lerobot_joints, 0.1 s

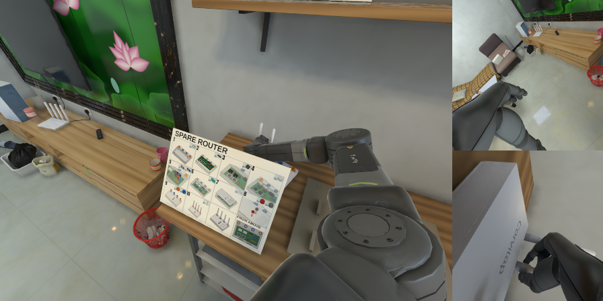R joints 58 67 -88 82 10 -71 47, 446 -635 62, -24 -79 -56, 96 -29 0, 6, tips 14 30 125, 16 58 125, 7 45 62, -10 43 56, -22 42 51. L joints 55 111 -19 125 101 -81 36, 296 417 425, 0 0 -100, -98 -17 0, 96, tips 15 12 123, 21 -106 124, 4 -106 125, -13 -107 122, -28 -104 102. Torso joints 320. Base. Head -39 40. Camera 67 -54 639, 58 -48 -66, -63 -77 1
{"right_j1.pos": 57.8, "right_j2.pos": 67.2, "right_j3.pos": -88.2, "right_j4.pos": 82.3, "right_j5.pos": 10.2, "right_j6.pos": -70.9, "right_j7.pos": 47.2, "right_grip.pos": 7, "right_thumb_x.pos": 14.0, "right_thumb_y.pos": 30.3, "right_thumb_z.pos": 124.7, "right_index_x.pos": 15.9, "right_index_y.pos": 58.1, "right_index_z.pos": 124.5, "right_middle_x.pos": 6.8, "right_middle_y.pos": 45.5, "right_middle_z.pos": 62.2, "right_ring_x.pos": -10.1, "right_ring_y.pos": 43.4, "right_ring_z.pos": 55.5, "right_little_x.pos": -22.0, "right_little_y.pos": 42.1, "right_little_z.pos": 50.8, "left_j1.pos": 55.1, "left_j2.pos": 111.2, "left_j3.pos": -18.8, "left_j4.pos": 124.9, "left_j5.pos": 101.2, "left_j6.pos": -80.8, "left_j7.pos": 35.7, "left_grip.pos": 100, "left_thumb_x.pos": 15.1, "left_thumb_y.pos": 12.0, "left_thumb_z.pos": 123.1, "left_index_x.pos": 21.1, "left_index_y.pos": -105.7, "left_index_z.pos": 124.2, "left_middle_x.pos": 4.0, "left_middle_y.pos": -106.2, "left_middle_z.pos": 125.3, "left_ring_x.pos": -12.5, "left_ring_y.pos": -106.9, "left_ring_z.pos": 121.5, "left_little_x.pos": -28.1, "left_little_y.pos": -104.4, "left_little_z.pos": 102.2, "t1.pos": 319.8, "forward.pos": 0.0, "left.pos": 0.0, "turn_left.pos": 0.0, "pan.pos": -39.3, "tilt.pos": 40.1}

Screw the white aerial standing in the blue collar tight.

{"right_j1.pos": 57.9, "right_j2.pos": 67.1, "right_j3.pos": -88.2, "right_j4.pos": 82.2, "right_j5.pos": 10.4, "right_j6.pos": -71.2, "right_j7.pos": 47.1, "right_grip.pos": 7, "right_thumb_x.pos": 14.0, "right_thumb_y.pos": 29.2, "right_thumb_z.pos": 124.7, "right_index_x.pos": 16.4, "right_index_y.pos": 59.1, "right_index_z.pos": 124.5, "right_middle_x.pos": 6.7, "right_middle_y.pos": 45.5, "right_middle_z.pos": 62.2, "right_ring_x.pos": -10.3, "right_ring_y.pos": 43.7, "right_ring_z.pos": 55.3, "right_little_x.pos": -21.6, "right_little_y.pos": 42.1, "right_little_z.pos": 50.7, "left_j1.pos": 55.1, "left_j2.pos": 111.2, "left_j3.pos": -18.9, "left_j4.pos": 125.0, "left_j5.pos": 101.2, "left_j6.pos": -80.8, "left_j7.pos": 35.7, "left_grip.pos": 100, "left_thumb_x.pos": 15.1, "left_thumb_y.pos": 12.0, "left_thumb_z.pos": 123.1, "left_index_x.pos": 21.1, "left_index_y.pos": -105.7, "left_index_z.pos": 124.2, "left_middle_x.pos": 4.0, "left_middle_y.pos": -106.2, "left_middle_z.pos": 125.3, "left_ring_x.pos": -12.5, "left_ring_y.pos": -106.9, "left_ring_z.pos": 121.5, "left_little_x.pos": -28.1, "left_little_y.pos": -104.4, "left_little_z.pos": 102.2, "t1.pos": 319.7, "forward.pos": -0.1, "left.pos": -0.1, "turn_left.pos": 0.0, "pan.pos": -39.3, "tilt.pos": 40.1}
